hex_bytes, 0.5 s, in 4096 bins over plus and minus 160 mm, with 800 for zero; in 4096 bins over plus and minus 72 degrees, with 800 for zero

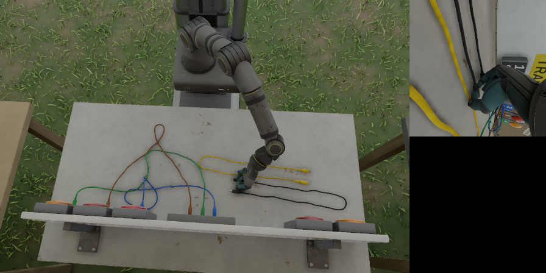R 81 1119 221, -61 79 9, -15 -1 -99, 4, tips 14 26 91, 15 49 92, 5 36 63. Base. Camera 1120, -3 94 34, 100 4 0

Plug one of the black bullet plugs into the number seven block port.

8017F67FB800800800FFF80B86F7CB81E79E7BF8018017C0800800800
